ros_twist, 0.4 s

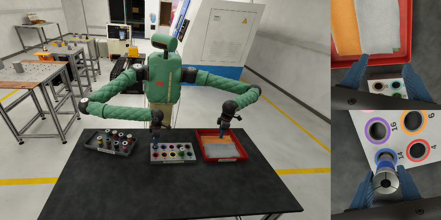R 663 -65 960, 0 0 -100, 100 0 0, 37. L 687 368 1057, 0 0 -100, 97 -26 1, 56. Base. Camera 1454 -87 1747, -83 8 -56, 4 100 7

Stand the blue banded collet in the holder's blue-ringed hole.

right_twist: {linear: {x: 0.001, y: 0.001, z: -0.037}, angular: {x: 0.00, y: 0.00, z: 0.00}}
right_gripper: {position: 0.027}
left_twist: {linear: {x: 0.000, y: 0.000, z: 0.000}, angular: {x: 0.00, y: 0.00, z: 0.00}}
left_gripper: {position: 0.056}
cmd_vel: {linear: {x: 0.000, y: 0.000}, angular: {z: 0.000}}
